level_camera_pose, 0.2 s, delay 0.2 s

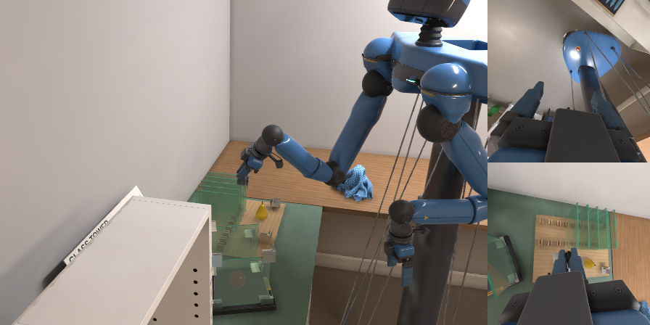R 3 747 1600, -47 81 34, 4 -37 93, 11. L 511 922 1254, 12 99 2, -14 0 99, 94. Base. Camera 1060, 1 40 92, 100 -2 0
R501687650453581534504463593011 L628731563512599502486500599094 B500500500

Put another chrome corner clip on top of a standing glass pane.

R509692624453588512489481598000
